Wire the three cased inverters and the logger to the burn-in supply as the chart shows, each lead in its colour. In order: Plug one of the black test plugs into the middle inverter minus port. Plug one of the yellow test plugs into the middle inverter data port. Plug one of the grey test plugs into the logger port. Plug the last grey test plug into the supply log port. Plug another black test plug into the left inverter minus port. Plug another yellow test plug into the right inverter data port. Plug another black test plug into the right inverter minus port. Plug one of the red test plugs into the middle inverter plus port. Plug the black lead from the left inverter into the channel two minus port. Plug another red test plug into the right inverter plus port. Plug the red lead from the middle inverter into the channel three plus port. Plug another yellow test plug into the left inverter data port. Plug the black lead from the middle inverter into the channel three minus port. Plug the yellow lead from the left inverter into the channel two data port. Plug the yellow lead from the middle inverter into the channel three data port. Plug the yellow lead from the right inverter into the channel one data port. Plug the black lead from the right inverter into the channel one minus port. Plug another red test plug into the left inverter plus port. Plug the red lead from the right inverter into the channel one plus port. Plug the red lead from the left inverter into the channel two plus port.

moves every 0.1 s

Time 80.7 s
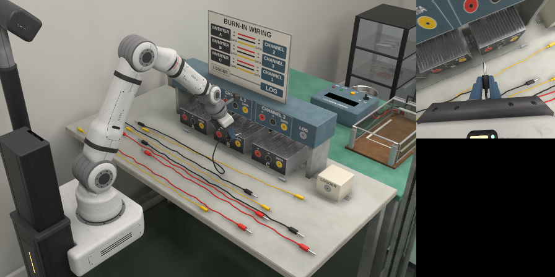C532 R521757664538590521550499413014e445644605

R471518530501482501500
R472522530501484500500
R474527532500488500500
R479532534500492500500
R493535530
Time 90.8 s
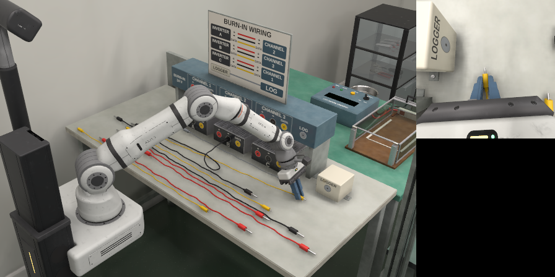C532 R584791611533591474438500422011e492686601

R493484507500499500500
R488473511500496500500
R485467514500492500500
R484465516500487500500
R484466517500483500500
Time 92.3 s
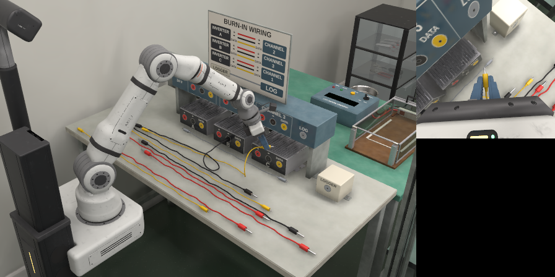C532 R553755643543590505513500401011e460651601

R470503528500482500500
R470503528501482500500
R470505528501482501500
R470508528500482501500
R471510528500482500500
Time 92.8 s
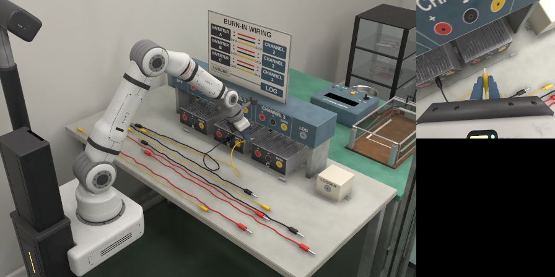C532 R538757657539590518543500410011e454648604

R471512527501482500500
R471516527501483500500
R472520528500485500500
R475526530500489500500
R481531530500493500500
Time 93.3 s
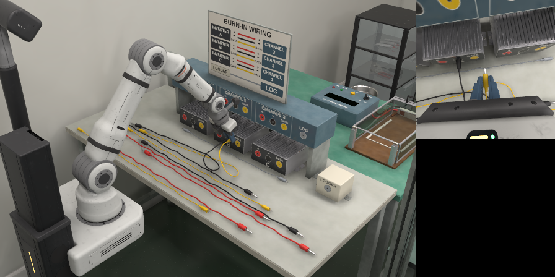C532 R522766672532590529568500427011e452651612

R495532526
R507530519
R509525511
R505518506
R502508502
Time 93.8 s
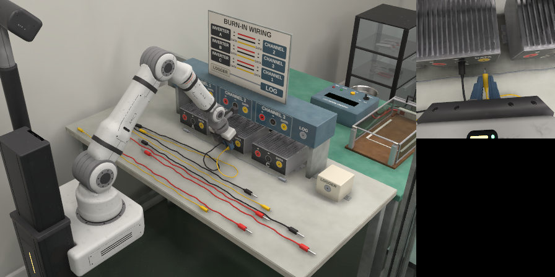C532 R522782683531590531571500430011e459661622

R501502500
hold
hold
R504499504
R507499507
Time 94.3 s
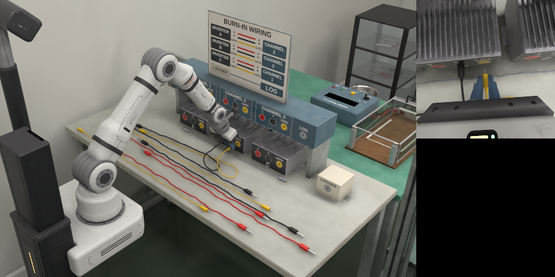C532 R523783684531590531571500430011e460662622

R507500507
R506500506
R506499506
R506499507
R508500508
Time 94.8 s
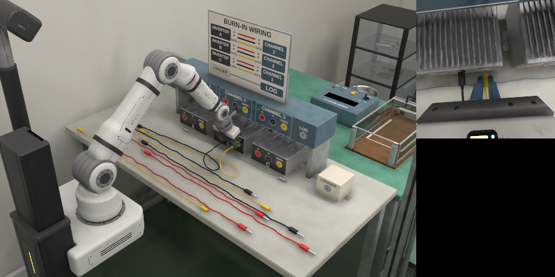C532 R526783687530590530571500430011e461664624

R509500509
R508500507
R508500507
R505500505
R505500505502500499500
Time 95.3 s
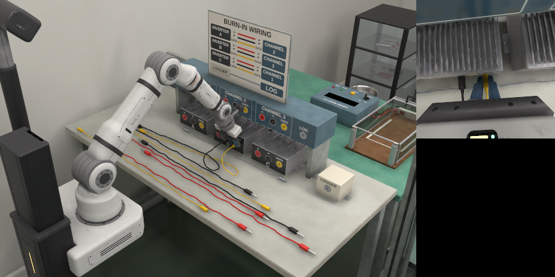C532 R528783689530591530571500430011e462666625

hold
hold
R502500502
R499500499
hold
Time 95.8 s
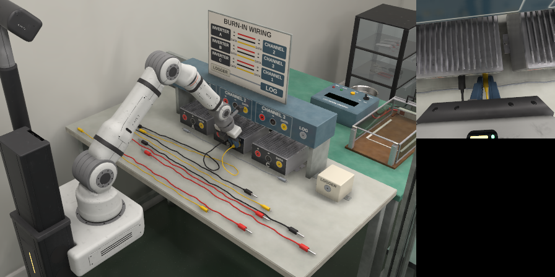C532 R528783689530590531571500430011e462665624

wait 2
R499499499500500500540
R499499499500500500540
R499499499500500500540
R499499499500500500540
R500499499500500500540
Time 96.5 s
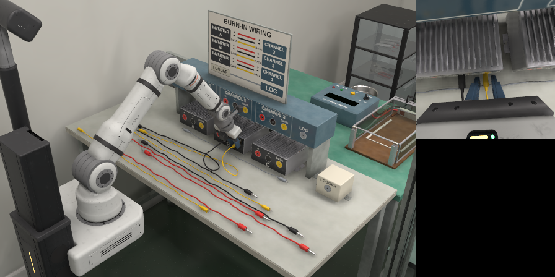C532 R527783688530590531571500430024e462665624

R500500500500500500534
hold
hold
hold
hold
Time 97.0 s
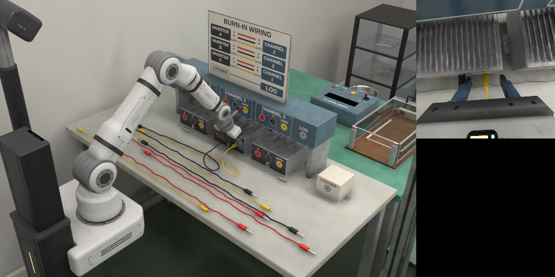C532 R528783688530590531571500430063e462665624

R499498499
R497491496
R495483491500501500500
R495478481500506500500
R496478474500512500500
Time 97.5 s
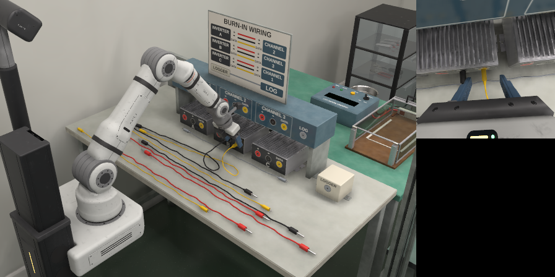C532 R526777684532590530569500427063e459660620

R499483470499516500500
R501490469499518501500
R503495468500519501500
R504499468500519500500
R505500468499519500500
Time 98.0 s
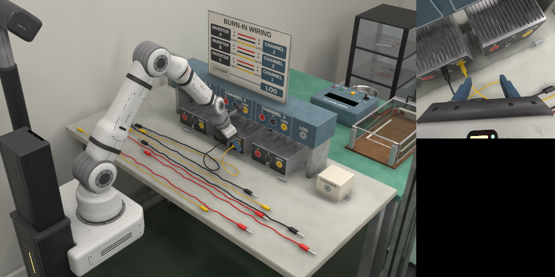C532 R526771667539590518541500409063e454653613

R506501468499519500500
R508501468500519500500
R510501469500519500500
R513502471500519500500
R516502473500519500500
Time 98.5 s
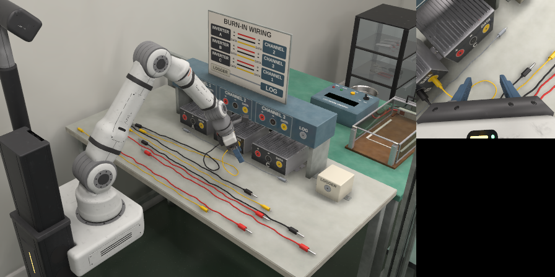C532 R531772650543590503507500400063e456652609

R520501475500519501500
R523501478499519501500
R525502482499519500500
R527502486500519500500
R528501488500519500500
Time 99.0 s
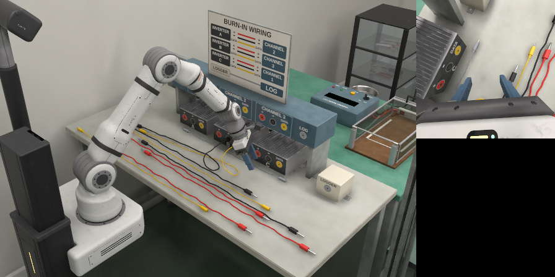C532 R543773640541591489475500403063e464657609

R528501491500518500500
R528502493500518500500
R529504493500518500500
R531508493500516500500
R530511493500514500500
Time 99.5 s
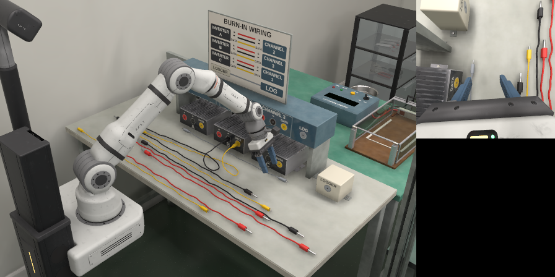C532 R560775635533591475441500419063e475668611

R522513494500508499500
R512513497
R505508499
hold
hold
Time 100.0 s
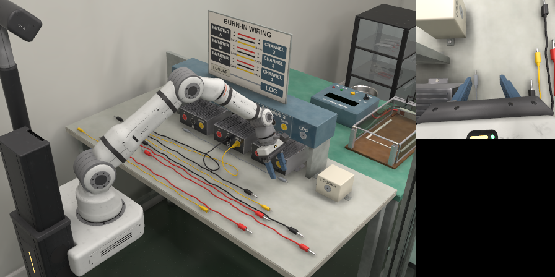C532 R567780633532591473435500424063e481675612

hold
hold
R501506500500500500510
R502512500
R502517501
R502518501500499500500
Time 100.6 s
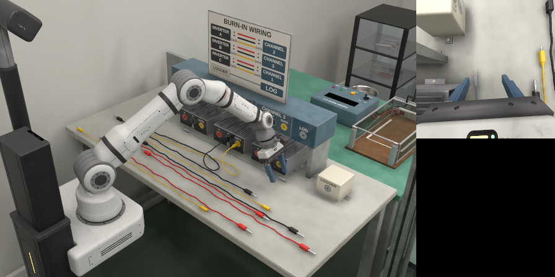C532 R568785633532591473435500424073e482678613

R501514500
R500509500
R500505500
R500504500
R500504500
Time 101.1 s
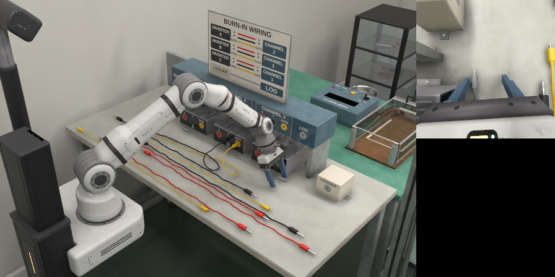C532 R568790633533591473436500423073e484681614

R500504500
R499503500
R499502499
R500501500
hold
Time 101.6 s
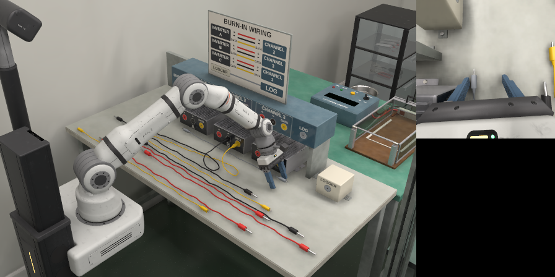C532 R568791633532591473436500423073e484682614

R500501500500500500460
R500501500500500500460
R500501500500500500460
R501501500500500500460
R501501500500500500460
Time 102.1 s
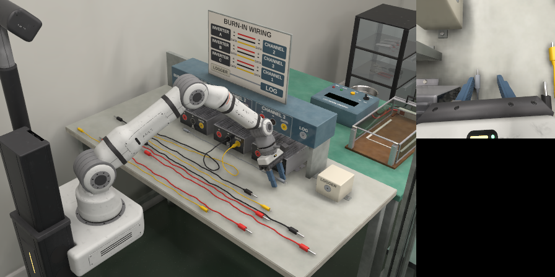C532 R568791633532591473436500423046e484682614

R500501499500500500460
R499501499500500500460
R500501500500500500467
hold
hold
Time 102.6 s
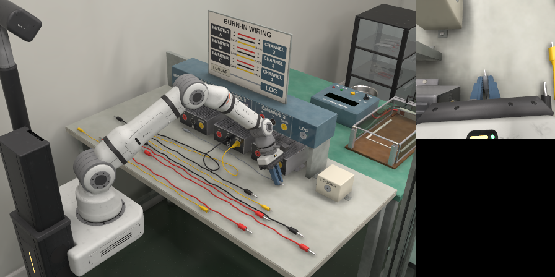C532 R568791633532591473436500423011e484682614

hold
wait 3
R501494493
R503487485
R505480475
R507477467500499500500
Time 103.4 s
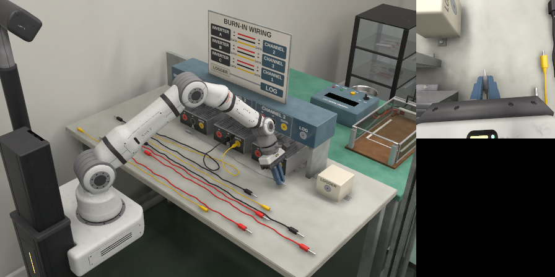C532 R569788629532591473436500423011e484678610

R509479459501495501500
R511483455502491503500
R511489454503487504500
R511494454503484505500
R511498454503483505500
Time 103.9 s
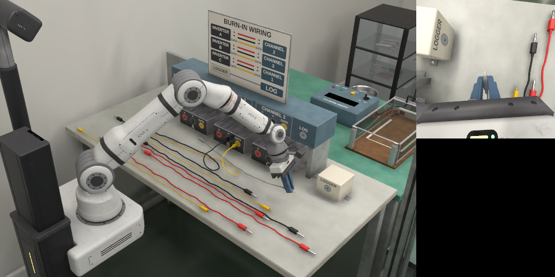C532 R574779603531593483452500412011e484670593

R512500453503483505500
R512500453502483505500
R512500452501482504500
R512500452500481503500
R512500451500482503500
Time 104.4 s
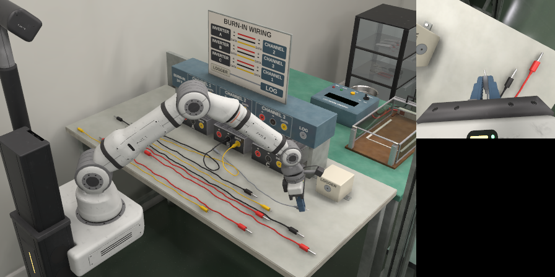C532 R581779577526596496483500401011e488671576

R513500450500482502500
R513499450500481500500
R512500451500481499500
R514499452500482498500
R518499456500482498500
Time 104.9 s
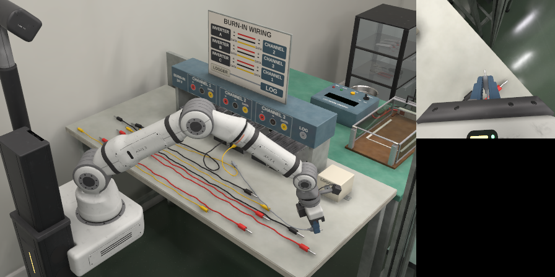C532 R588779550526597505517500401011e492678559

R520498468500482497500
R516497502501482495500
R510496535501482495500
R505495551502482495500
R503496552503483495500
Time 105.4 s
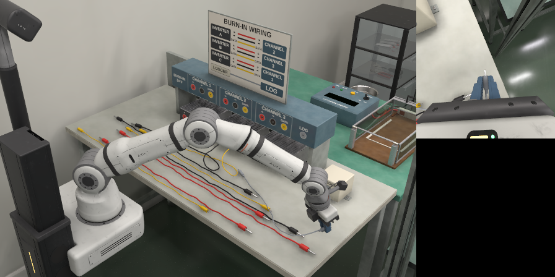C532 R595778556529594516550500413011e495683559

R502497551504483494500
R502497553504484494500
R502496553504487496500
R502497553503491498500
R503498553502495499500
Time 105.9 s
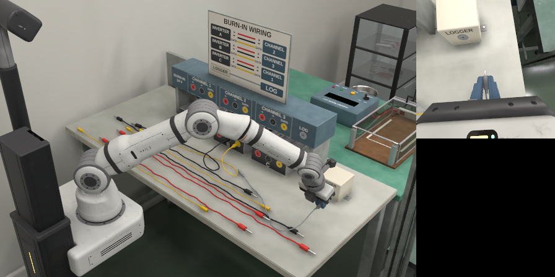C532 R596776581531591529569500428011e495682569

R504500551
R509506543
R513512533
R512516520
R507514509
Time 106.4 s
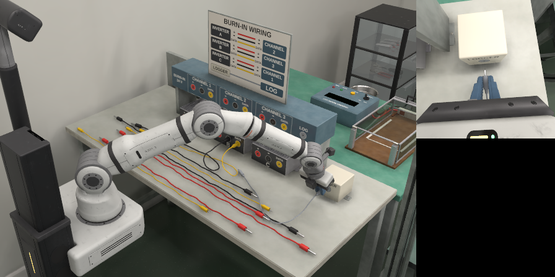C532 R601780604530590531571500430011e499690580

R502508503
hold
R500500500
hold
R501500500
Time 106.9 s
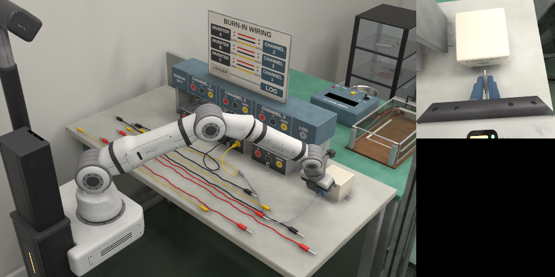C532 R602783606531590531571500430011e500692580

R504500503
R507500506
R507501507
R506500505
R505499505
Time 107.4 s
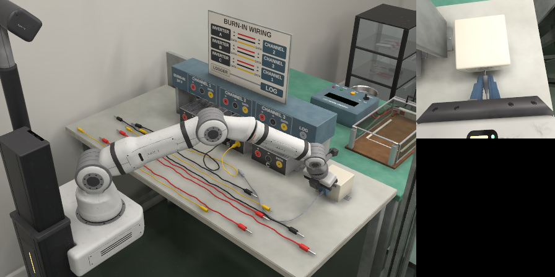C532 R605783608530590531571500430011e501696581

R506499507
R509500509
R509500509
R508500507
R508500507
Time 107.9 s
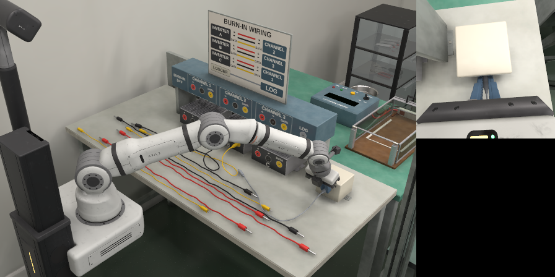C532 R608783611529591531571501430011e503701583

R506500505
hold
hold
R502500501
R499500499
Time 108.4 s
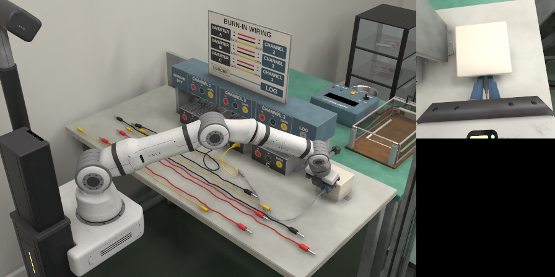C532 R608783611529591531571501430011e503701583

R499500498
R499500498
hold
hold
R500499500500500500500
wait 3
R500500500500500500511
hold
